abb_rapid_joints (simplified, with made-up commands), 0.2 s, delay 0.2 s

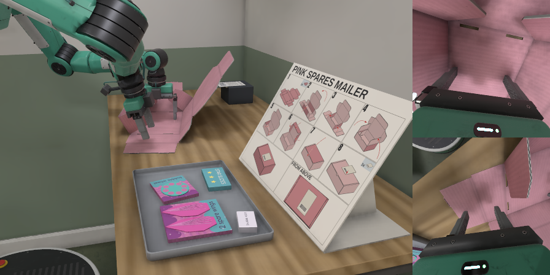R joints 64 25 -106 104 43 -66 115, 485 -33 52, 26 10 -96, 34 92 18, 61. L joints 23 22 -36 89 30 -95 -71, 548 200 15, 0 0 -100, 97 -23 0, 110. Torso joints 788. Base. Camera 387 -1109 436, 24 90 -36, 97 -26 0
T_ROB_R: MoveAbsJ [63.9,24.7,-106.2,104.1,42.6,-66.1,115.3], v10, fine, tool0;
T_ROB_R: g_MoveTo 61.2;
T_ROB_L: MoveAbsJ [22.5,22.1,-35.7,88.8,30.3,-95.1,-71.2], v10, fine, tool0;
T_ROB_L: g_MoveTo 110.0;
Set_torso [787.5];
Set_base [0.0,0.0,0.0];

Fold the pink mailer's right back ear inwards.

T_ROB_R: MoveAbsJ [64.6,31.2,-104.5,98.5,46.7,-59.5,110.9], v300, fine, tool0;
T_ROB_R: g_MoveTo 90.5;
T_ROB_L: MoveAbsJ [21.9,22.0,-35.9,87.8,29.8,-93.2,-71.4], v30, fine, tool0;
Set_base [0.1,0.0,0.0];
